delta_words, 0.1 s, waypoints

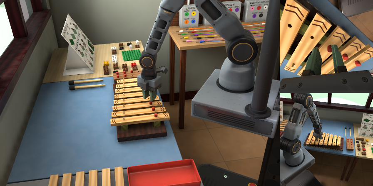R 10 696 1125, 0 100 1, 81 0 -58, 26. Base. Camera 805, -3 52 86, 100 5 0

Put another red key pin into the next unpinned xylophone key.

R left 24 up 8 away 66 tipright 1 B499500500
